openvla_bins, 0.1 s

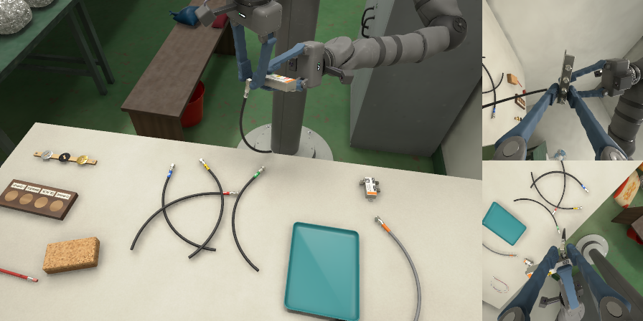R 21 -168 711, 0 65 76, -65 -58 50, 18. L 55 -174 735, -75 34 -56, -3 -87 -49, 16. Camera 753, -4 -62 -78

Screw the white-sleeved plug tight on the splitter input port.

127 129 129 128 128 128 50 128 129 128 144 120 140 1
